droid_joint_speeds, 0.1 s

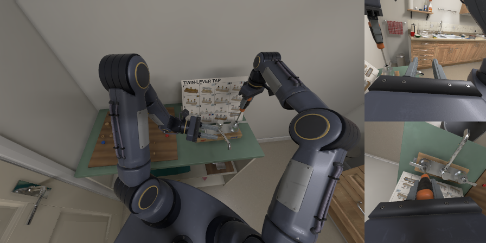R joints -18 56 10 42 -27 91 151, 610 -51 1117, 0 -1 -100, -81 58 -1, 29. L joints -8 32 -22 129 89 79 -163, 391 37 1099, 23 -97 -5, -97 -23 0, 36. Torso joints 577. Base. Head 25 52. Camera 41 33 1584, 56 27 -79, 43 -90 0

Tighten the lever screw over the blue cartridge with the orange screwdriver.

[-0.01, 0.00, 0.07, -0.07, -0.07, 0.08, -0.57, 1.00, 0.00, 0.00, 0.00, 0.01, 0.00, 0.00, 0.00, 0.67, 0.000, 0.000, 0.000, 0.00, 0.00, 0.00]
